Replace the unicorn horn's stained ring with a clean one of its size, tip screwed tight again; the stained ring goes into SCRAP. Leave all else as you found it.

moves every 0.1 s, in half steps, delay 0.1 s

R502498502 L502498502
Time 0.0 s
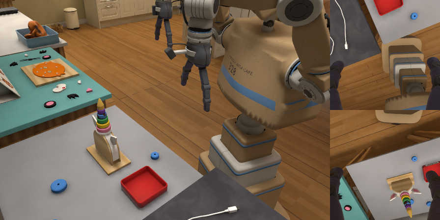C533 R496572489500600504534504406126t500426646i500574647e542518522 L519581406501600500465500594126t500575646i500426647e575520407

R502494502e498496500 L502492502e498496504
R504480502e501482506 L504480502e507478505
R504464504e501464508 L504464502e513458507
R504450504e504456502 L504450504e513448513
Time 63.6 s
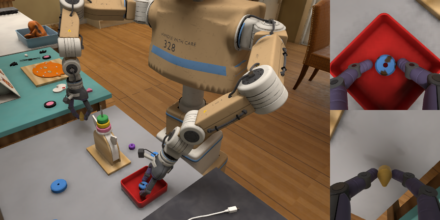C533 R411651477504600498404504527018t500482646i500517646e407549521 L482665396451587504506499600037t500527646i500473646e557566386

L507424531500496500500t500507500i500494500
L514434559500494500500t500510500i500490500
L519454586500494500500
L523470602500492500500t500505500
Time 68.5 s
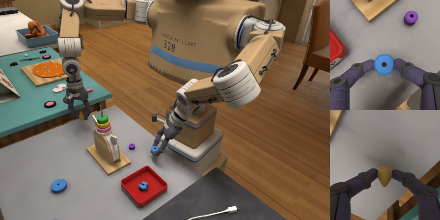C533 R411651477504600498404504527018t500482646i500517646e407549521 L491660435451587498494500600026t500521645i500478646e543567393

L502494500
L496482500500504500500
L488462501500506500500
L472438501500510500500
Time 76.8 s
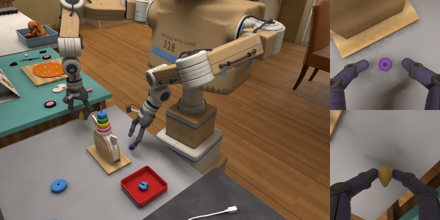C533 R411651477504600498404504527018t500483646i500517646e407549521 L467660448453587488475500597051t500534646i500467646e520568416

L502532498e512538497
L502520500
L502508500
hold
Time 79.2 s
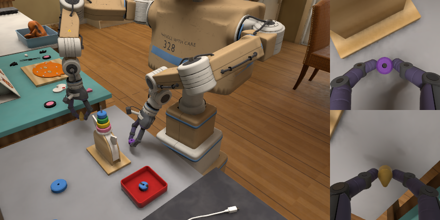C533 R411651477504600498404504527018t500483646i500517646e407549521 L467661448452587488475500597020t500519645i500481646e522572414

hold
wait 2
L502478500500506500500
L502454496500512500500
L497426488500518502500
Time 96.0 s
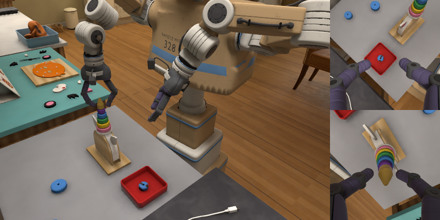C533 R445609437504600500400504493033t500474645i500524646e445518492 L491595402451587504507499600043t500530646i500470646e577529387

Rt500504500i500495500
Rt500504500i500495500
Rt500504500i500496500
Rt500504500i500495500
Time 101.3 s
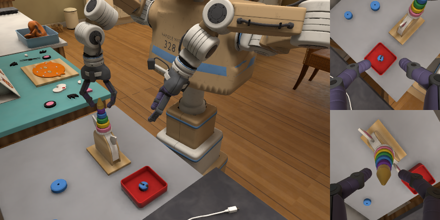C533 R442609436497600501600503504041t500471646i500529646e443520491 L490595402451587504507499600043t500530646i500470646e577529387

R500496504500382500500
R500498504498384500500e500506496
R500498504498382500500e500506496
R500498504500386500500e499508494
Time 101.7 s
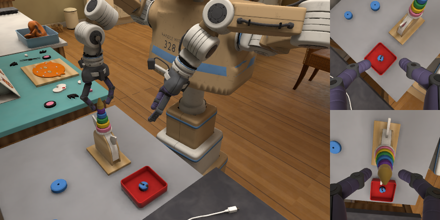C533 R443609435497600498563503577041t500471646i500529646e443520491 L491595402451587504507499600043t500530646i500470646e577529387

R500498502500386500500
R500498504500386500500e504502496
R500498504500384500500e500504498
R500498504500384498500e498508496
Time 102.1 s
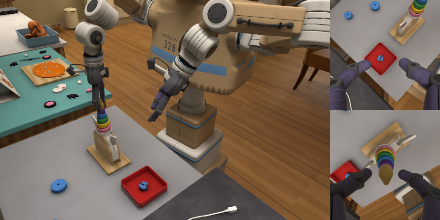C533 R444609435499600497486503599041t500471646i500529646e444520491 L491595402451587504507499600043t500530646i500470646e577529387

R498498504500382498500e500506496
R498498504500386500500
R500496504498384500500e502502498
R502496504500386500500e498506498
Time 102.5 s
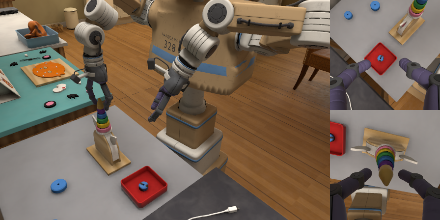C533 R445609436503600498417503556041t500471646i500529646e444519491 L490595402451587504507499600043t500530646i500470646e577529387

R498498502500392498500
R498498502500428500500
R500498504
hold
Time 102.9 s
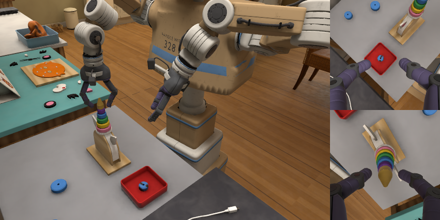C533 R445609437504600500401504489041t500471646i500529646e444519491 L490595402451587504507499600043t500530646i500470646e577529387

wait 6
Rt500501500i500498500
Rt500505499i500492498
Rt500504500i500495500
Rt500504500i500496500
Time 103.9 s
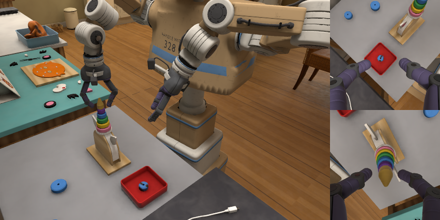C533 R445609437504600500401503487037t500473646i500527646e444519491 L491595402451587504507499600043t500530646i500470646e577529387

Rt500503501i500497501
Rt500504501i500496501
Rt500504500i500496500
Rt500505500i500495500
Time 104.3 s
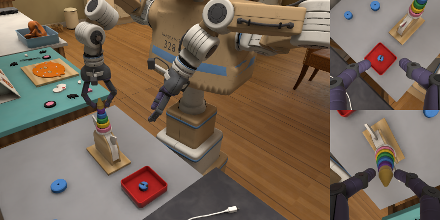C533 R445609437504600500401503487026t500478646i500521647e444519491 L491595402451587504507499600043t500530646i500470646e577529387

Rt500505500i500495500
Rt500505500i500495500
Rt500501500i500498500
Rt500506497i500490496
Rt500511495i500482492
R500498504500506500500t500514494i500478490
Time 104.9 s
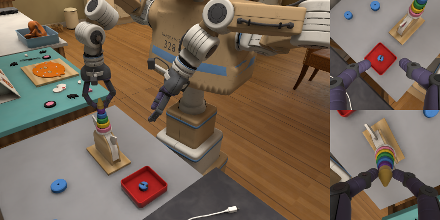C533 R445609437503600500401503487019t500482646i500518647e444519491 L491595402451587504507499600043t500530646i500470646e577529387

R500496504500546500500i500480491
R500496504500588500500i500480491
R498498504498610500500
R498498504498618500500
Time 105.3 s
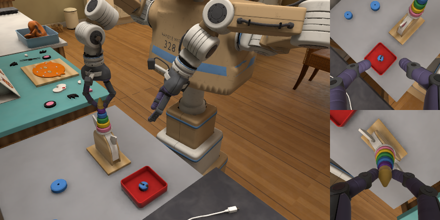C533 R445609436503600499402504518016t500483646i500517646e443520491 L491595402451587504507499600043t500530646i500470646e577529387

R500498504500618500500
R500496502500616500500
R500496504500616500500
R500498504500616500500e499514492
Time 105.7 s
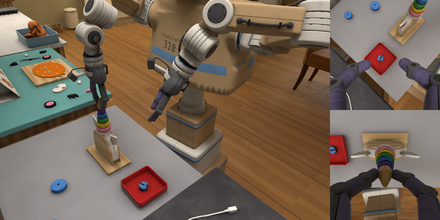C533 R444609435501600496448504585016t500483646i500516646e439525491 L490595402451587504507499600043t500530646i500470646e577529387

R500498504502618500500e507504493
R500498504502614500500e509502493
R500498504500616502500e504504496
R500498504500618502500e504504496
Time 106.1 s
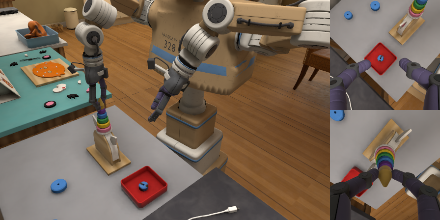C533 R443609435499600497528503596016t500483646i500516646e439526490 L491594402451587504507499600043t500530646i500470646e577529387

R500496504500614500500e504502498
R500496504500618500500e504502498
R500496504500616500500e502506496
R500496504500618500500e502504496
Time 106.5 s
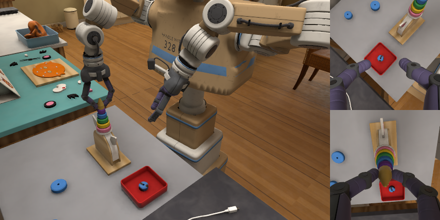C533 R442609435496600500590504544016t500483646i500516646e439526490 L491595402451587504507499600043t500530646i500470646e577529387

R501498506500618500500e502502498
R501498506500618500500e504500498
R500498504500616500500e504504496
R500498504500614500500e504504496
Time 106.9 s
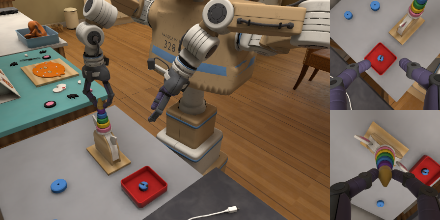C533 R442609437497600503592504461016t500483646i500516646e439526490 L491595402451587504507499600043t500530646i500470646e577529387

R500498504500616500500e504502496
R500496504500618500500e504502498
R500496502500614500500e502504498
R500496504500616500500e502504496
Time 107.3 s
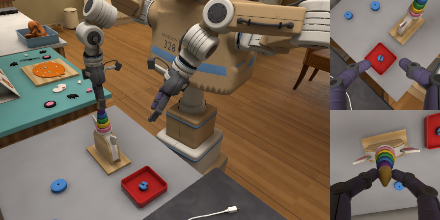C533 R443609438500600505533504406016t500483646i500516646e439526490 L490594402451587504507499600043t500530646i500470646e577529387

R500496504500618500500
R500498504500608502500t500511496i500485494e500508498
R500498504500566500500t500504499i500495499
R500498504498520500500t500499500i500501500
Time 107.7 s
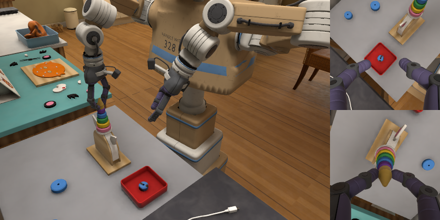C533 R444609438503600504455505411016t500483646i500516646e439527490 L490595402451587504507499600043t500530646i500470646e577529387

R500496504498496500500t500497500i500503500
R500498504500484500500t500495500i500505500
R500498504500448500500t500489500i500511500
R500498504500408500500i500509500
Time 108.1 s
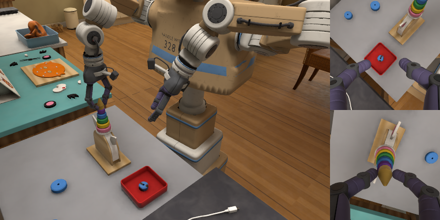C533 R444609438503600503450504413023t500480646i500520646e439527490 L490594402451587504507499600043t500530646i500470646e577529387

R500498504500390500500t500494500e516478502
R500496504500384500500
R500496504500384500500
R500498504500386498500
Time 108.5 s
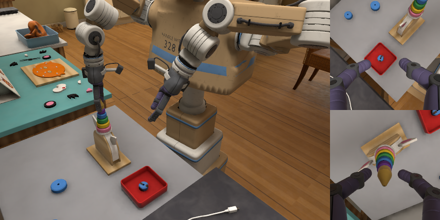C533 R443609438500600504521504402041t500471646i500528646e441522491 L491594402451587504507499600043t500530646i500470646e577529387

R498498504500384498500
R499498506500386500500e504500500
R500498504498386500500e498506498
R500498504500386500500e500506496
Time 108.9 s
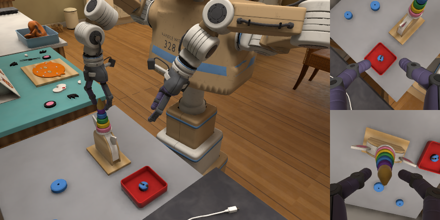C533 R442609437497600503587504450041t500471646i500529646e443520491 L491595402451587504507499600043t500530646i500470646e577529387

R498496504500382500500
R500498504500382500500e502504496
R500498504500384500500
R500498504500384500500e500508496
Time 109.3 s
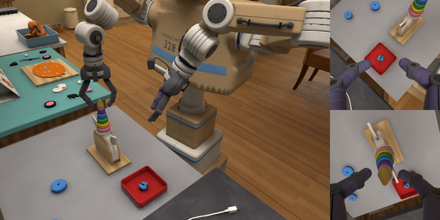C533 R442609436496600500595504530041t500471646i500529646e443520491 L491594402451587504507499600043t500530646i500470646e577529387

R500496504500382500500
R500498504500386498500e500506496
R500498504500384500500e500506496
R500498502500382500500e498508496
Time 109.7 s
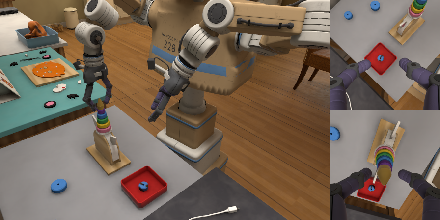C533 R443609435498600498542503591041t500471646i500529646e443520491 L491594402451587504507499600043t500530646i500470646e577529387

R500498502500382500500e502506496
R500498504500382498500e500504498
R500498504500386500500e502502498
R498496504498384500500e500502498
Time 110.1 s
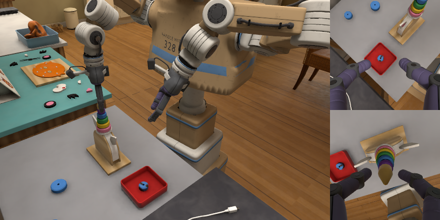C533 R444609435501600497460503592041t500471646i500529646e443520491 L491595402451587504507499600043t500530646i500470646e577529387

R500498504500384500500e502504498
R500498504500386498500e504504496
R500498502500386498500e504502496
R498498502500392500500
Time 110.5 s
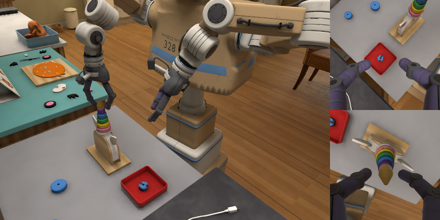C533 R445609436503600499405504532041t500471646i500529646e443520491 L491595402451587504507499600043t500530646i500470646e577529387

R500498504500430500500
hold
R500496504498496500500
hold
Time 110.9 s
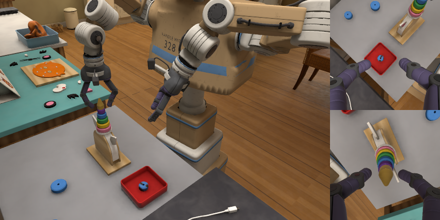C533 R445609437504600501402504481041t500471646i500529646e445519491 L491595402451587504507499600043t500530646i500470646e577529387

hold
R498498504t500504500i500496500
Rt500504499i500495499
R498500502t500504500i500496500
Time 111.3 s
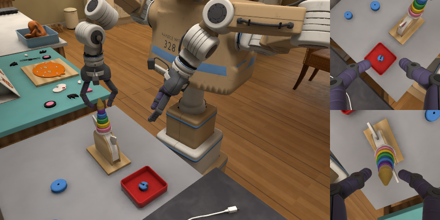C533 R445609437504600500402504481040t500472646i500528646e444518492 L491595402451587504507499600043t500530646i500470646e577529387

Rt500505500i500496500
R500498504i500496501
Rt500505500i500496500
Rt500505500i500495500
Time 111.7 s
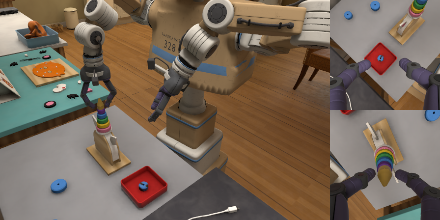C533 R445609437504600500402504481028t500478646i500523646e444519492 L491595402451587504507499600043t500530646i500470646e577529387

Rt500505500i500495500
Rt500505500i500495500
Rt500501500i500499500
Rt500505498i500492497
Rt500511495i500484493
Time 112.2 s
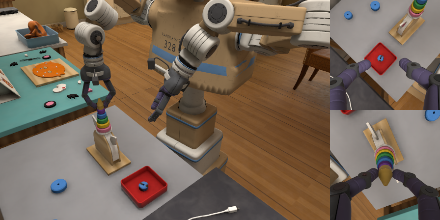C533 R445609437504600500402504481020t500482646i500519647e444518492 L491595402451587504507499600043t500530646i500470646e577529387

Rt500514494i500479491
R500498504500508500500
R500496504500546500500t500513495
R500496502500588500500
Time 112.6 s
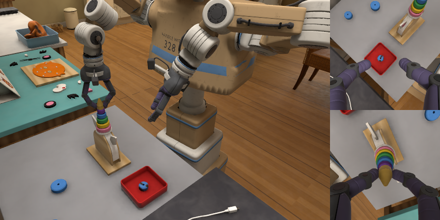C533 R445609437504600500401504483017t500484645i500517646e444519492 L490595402451587504507499600043t500530646i500470646e577529387

R500498502500610500500
R500498504500616500500
R500498504500618500500
R500496504500616500500
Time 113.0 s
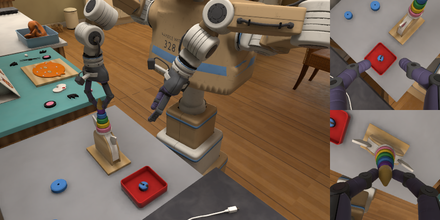C533 R445609436503600498409504542017t500484646i500517646e441522491 L491595402451587504507499600043t500530646i500470646e577529387

R500498504500616500500
R500498504500614502500
R500498504500616502500e503508494
R500496504500616500500e508498497
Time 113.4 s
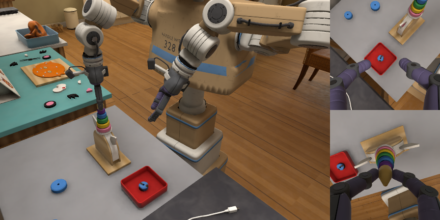C533 R444609435501600496471504596017t500484646i500517646e439527490 L491595402451587504507499600043t500530646i500470646e577529387

R500496504500614500500e506500497
R500498504500618500500e504504496
R500498504500618500500e504502496
R500498504500616500500e504502496
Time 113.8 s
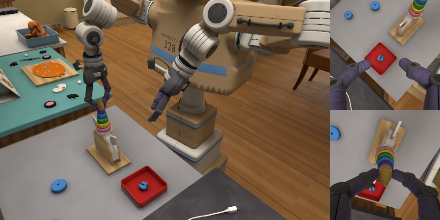C533 R442609435497600498560504580017t500484646i500517646e439527490 L491594402451587504507499600043t500530646i500470646e577529387

R500496504500618500500e504504496
R500496504500618500500e504504496
R500496504500614500500e504502498
R498496504500614500500e502502498
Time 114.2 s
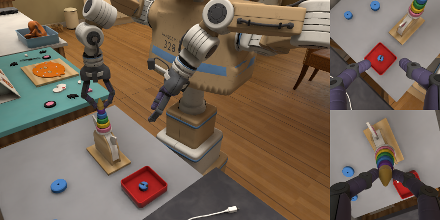C533 R442609436496600501600504508017t500484646i500517646e439527490 L491595402451587504507499600043t500530646i500470646e577529387

R501498506500616500500e502504496
R500498504500618500500e502504496
R500498504500618500500e504502496
R500498504500616500500e504502498
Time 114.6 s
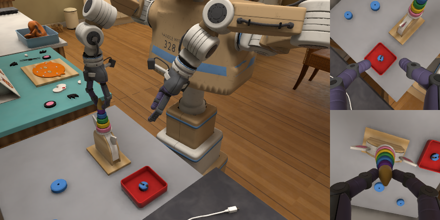C533 R442609437498600503580504440017t500484646i500517646e439527490 L491594402451587504507499600043t500530646i500470646e577529387

R501496506500614500500e502504498
R500496504500616500500e502506496
R500496504500616500500e504502496
R500498504500610500500t500510496i500485494
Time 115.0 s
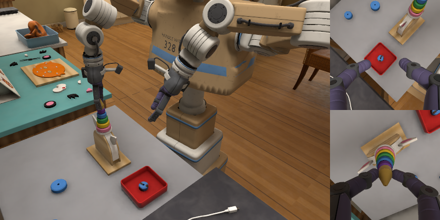C533 R443609438501600504500504400017t500484646i500517646e439527490 L491594402451587504507499600043t500530646i500470646e577529387

R500498504500566502500t500503499i500495499
R500498504500522500500t500499500i500501500
R500498504498494500500t500497500i500503500
R498498504498482500500t500495500i500505500
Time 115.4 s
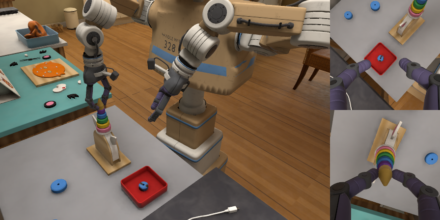C533 R444609438503600504451504413019t500482646i500518646e439528489 L490595402451587504507499600043t500530646i500470646e577529387

R500496504500448500500t500489500i500511500
R500496504500410500500i500509500e514482501
R500498504500390500500t500494500i500506500
R500498504500386500500
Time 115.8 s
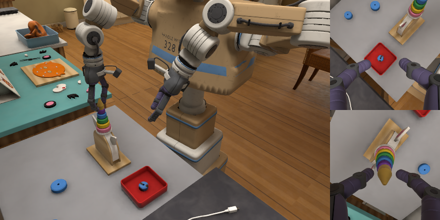C533 R443609438501600504485504401037t500473646i500527646e439526490 L490595402451587504507499600043t500530646i500470646e577529387

R500498504500384500500
R500496504500384498500
R500498504500384498500
R500498502500386500500e510494499
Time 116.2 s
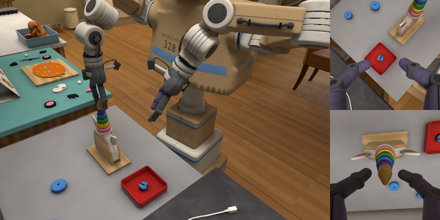C533 R442609437498600504563504422041t500471646i500528646e442522491 L491595402451587504507499600043t500530646i500470646e577529387

R500498504500384500500e506500497
R498498504500386500500e500504498
R498498504500386500500e500504498
R500498504500386500500
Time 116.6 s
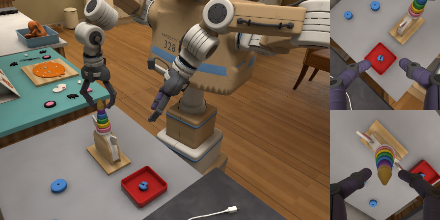C533 R442609436496600502600504494041t500471646i500528646e443521491 L491595402451587504507499600043t500530646i500470646e577529387

R500498504500386500500e502502498
R500496504500386500500e498508496
R500498504500386498500
R500498504500384498500e504502498
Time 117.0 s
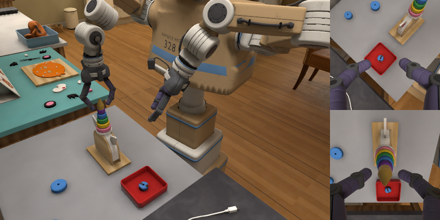C533 R442609435496600499573504569041t500471646i500528646e443520491 L491594402451587504507499600043t500530646i500470646e577529387

R500496504498382500500e502504496
R500498504498386500500e500506496
R500498504500386500500e500506496
R500498504500384500500
